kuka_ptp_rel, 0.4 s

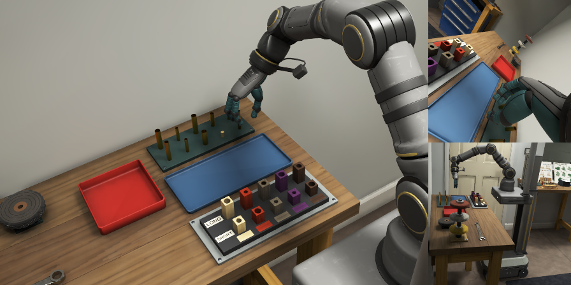R joints 6 38 -2 82 42 67 -110, 530 46 932, 1 -1 -100, 13 99 0, 24, tips 13 21 104, 21 57 106, 6 58 106. Torso joints 540. Base. Camera -251 511 1673, 67 -33 -67, -50 -86 -8

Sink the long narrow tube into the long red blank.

PTP_REL {A1 1.34, A2 12.90, A3 -1.04, A4 -18.30, A5 0.96, A6 0.77, A7 8.70}
GRIP(24.1)
SET_index({index_x -1.0, index_y -0.1, index_z 0.0})
